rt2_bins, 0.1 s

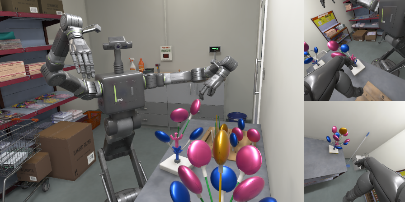R 519 -321 1409, -1 0 -100, 100 0 -1, 96, tips 15 -12 123, 21 106 124, 4 106 125, -13 107 122, -28 104 102. L 429 367 1175, -32 -3 -95, -13 99 1, 66, tips 15 -6 124, 23 -88 125, 6 -88 125, -10 -40 66, -21 -39 60. Base. Camera 1467 -534 1547, -85 44 -28, 47 88 -6

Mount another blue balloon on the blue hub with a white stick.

0 128 128 128 128 128 128 0 128 128 128 128 128 128 128 128 128 128 128 128 128 128 128 132 132 123 142 135 141 80 128 128 128 128 128 128 128 128 128 128 128 128 128 128 128 128 128 128
